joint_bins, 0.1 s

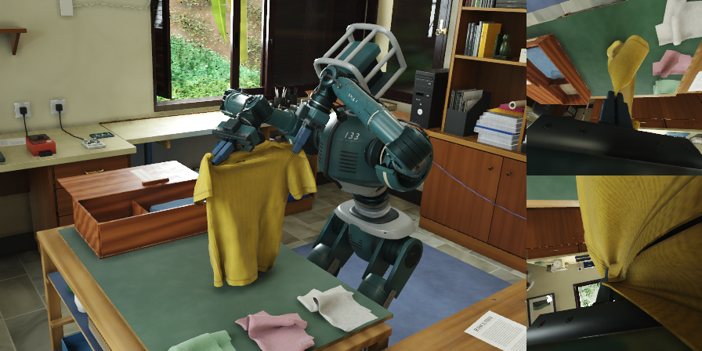R joints 110 8 -89 80 57 -64 64, 615 83 379, 83 28 -49, -32 95 -1, 3. L joints 114 37 -65 120 103 -101 64, 360 87 379, 42 -18 -89, 40 92 0, 3. Torso joints 344. Base. Camera 1245 1151 764, -56 -76 -32, -81 58 3

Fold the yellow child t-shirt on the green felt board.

132 121 132 118 129 129 123 7 136 136 130 123 134 129 112 7 128 128 128 128
